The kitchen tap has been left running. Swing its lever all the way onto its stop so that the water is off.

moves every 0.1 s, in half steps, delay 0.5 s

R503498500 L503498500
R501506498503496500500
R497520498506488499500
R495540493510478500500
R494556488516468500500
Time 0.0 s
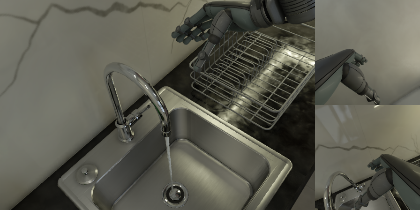C551 R507603376430565471471511595114t518487647i525624648m505625649r485625645l467623622e607574429 L488600125401486509508508599114t518513647i525376648m505376649r485375645l467377622e608658122

R498568480518462499500
R502574476520460501500
R504576473520460501500
R507574469518460499500
R509572469520458498500
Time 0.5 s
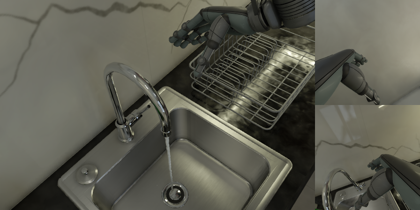C551 R506608375432567468464507593114t518487647i525624648m505625649r485625645l467623622e608576430 L488600125401486509508508599114t518513647i525376648m505376649r485375645l467377622e608658122

R509572469520458498500
R511572470520458501500
R508572471520458501500
R506570474520460501500
R503570474518460499500
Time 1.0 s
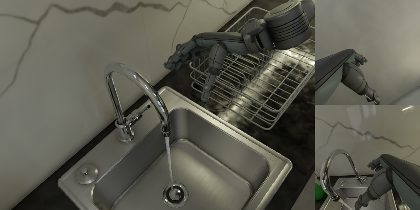C551 R506624369444572460438495579114t518487647i525624648m505625649r485625645l467623622e613592430 L488600126401486509508508599114t518513647i525376648m505376649r485375645l467377622e608658121

R499570479520460498500
R494570482520458498500
R486566489520460501500
R478560498517462501500
R469550506514472501500
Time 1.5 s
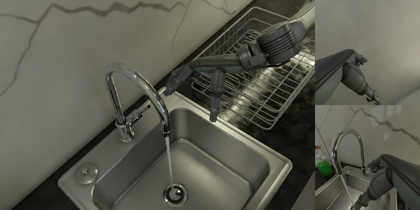C551 R508640363457579456418486555114t518487647i525624648m505625649r485625645l467623622e619610427 L488600126401486509508508599114t518513647i525376648m505376649r485375645l467377622e608658122

R460540514510482500500
R466528514
R478514508
hold
R500498500500500500500 L504498498
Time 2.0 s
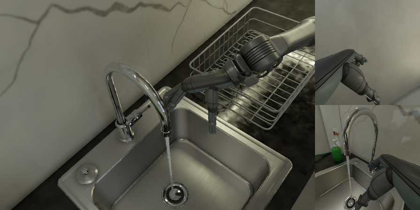C551 R505655361471585457405481525114t518487647i525624648m505625649r485625645l467623622e620629419 L488600125401486509508508599114t518513647i525376648m505376649r485375645l467377622e608658122

R503498500
hold
hold
hold
hold
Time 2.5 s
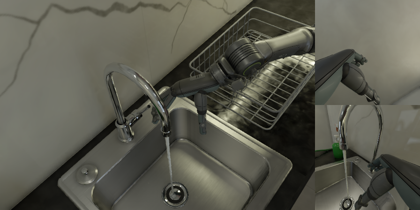C551 R500659363473586457404481521114t518487647i525624648m505625649r485625645l467623622e617634416 L488600126401486509508508599114t518513647i525376648m505376649r485375645l467377622e608658122

R504496501
hold
hold
R503496500
hold
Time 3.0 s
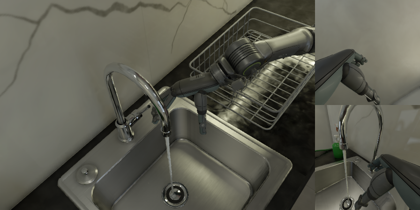C551 R500659363473586457404481521114t518487647i525624648m505625649r485625645l467623622e617634416 L488600125401486509508508599114t518513647i525376648m505376649r485375645l467377622e608658121

hold
R498500503
R479510519
R460516537
R454504545
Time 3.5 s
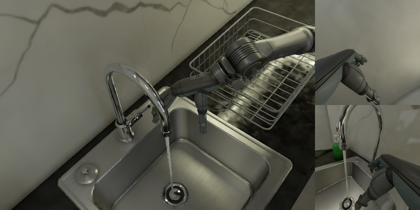C551 R500659363473586457404481521114t518487647i525624648m505625649r485625645l467623622e617633417 L488600125401486509508508599114t518513647i525376648m505376649r485375645l467377622e608658121

R455484543
R459472539m499504499
R463468534m500505499
R468472528m500506499
R473478524m500507498
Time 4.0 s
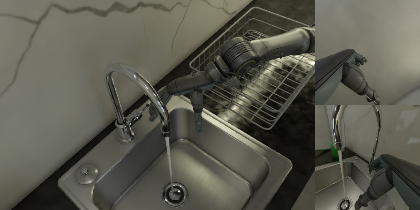C551 R496661366473586457404481521114t518487647i525624648m505621650r485625645l467623622e615634416 L488600125401486509508508599114t518513647i525376648m505376649r485375645l467377622e608658121

R477484520m500508498
R481488518m500509498
Rm500510498
R490494510m499515497
Rm499518496
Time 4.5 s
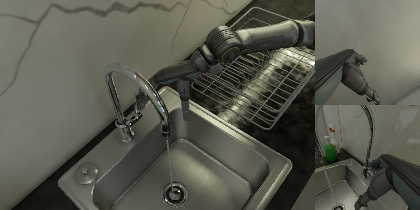C551 R488657374474586457404481521114t518487647i525624648m504621650r485625645l467623622e609630417 L488600125401486509508508599114t518513647i525376648m505376649r485375645l467377622e608658121

Rm498520496
Rm498522495
Rm497524494r500502500
R505492497m497525493
R525488482m496527493
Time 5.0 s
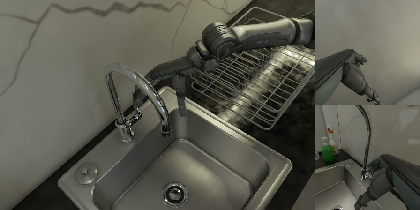C551 R486655376474586457404481521114t518487647i525624648m506615651r485624645l467623622e607629417 L488600125401486509508508599114t518513647i525376648m505376649r485375645l467377622e608658121

R553474468m496527492r500501499
R582456461m497522493
R599442459m499509497r500499500
R602438461m502488504
R595438468m503482506
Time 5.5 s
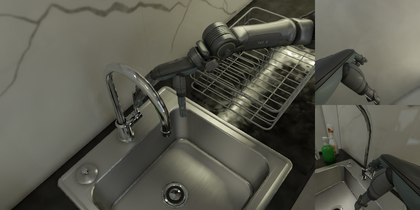C551 R488655375473586457404481521114t518487647i525624648m505623649r485626645l467623622e608629418 L488600125401486509508508599114t518513647i525376648m505376649r485375645l467377622e608658122

R581444472m502484505
R570452476
R556464478
R538478484
hold
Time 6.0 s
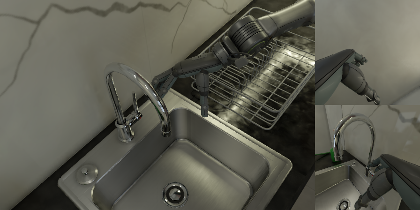C551 R503646368472586458404480521114t518487647i525624648m503636646r485625645l467623622e618613426 L488600126401486509508508599114t518513647i525376648m505376649r485375645l467377622e608658121

hold
R504496501
hold
hold
hold
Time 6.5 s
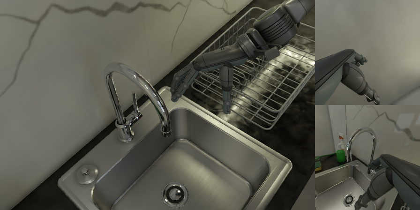C551 R515638364473586458404480521114t518487647i525624648m505625649r485625645l467623622e623580431 L488600125401486509508508599114t518513647i525376648m505376649r485375645l467377622e608658121

hold
hold
hold
hold
R506496499
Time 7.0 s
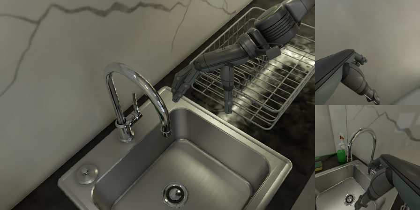C551 R515638364473586457404481521114t518487647i525624648m505625649r485625645l467623622e623578431 L488600125401486509508508599114t518513647i525376648m505376649r485375645l467377622e608658121

hold
hold
hold
hold
hold
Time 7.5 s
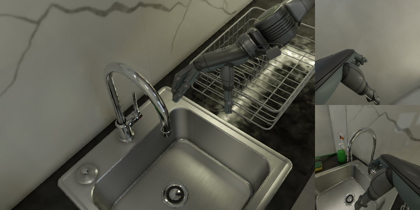C551 R515638364473586457404481521114t518487647i525624648m505625649r485625645l467623622e623577431 L488600125401486509508508599114t518513647i525376648m505376649r485375645l467377622e608658122

hold
hold
hold
hold
hold
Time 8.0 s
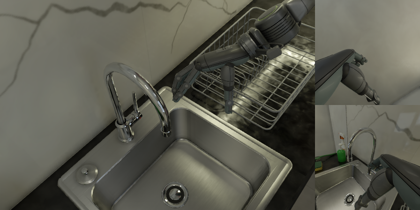C551 R515638364473586457404481521114t518487647i525624648m505625649r485625645l467623622e622577431 L488600125401486509508508599114t518513647i525376648m505376649r485375645l467377622e608658121

hold
hold
hold
hold
hold
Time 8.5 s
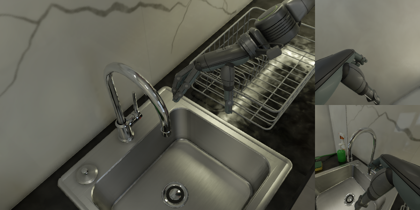C551 R515638364473586457404481521114t518487647i525624648m505625649r485625645l467623622e622577431 L488600125401486509508508599114t518513647i525376648m505376649r485375645l467377622e608658121

done
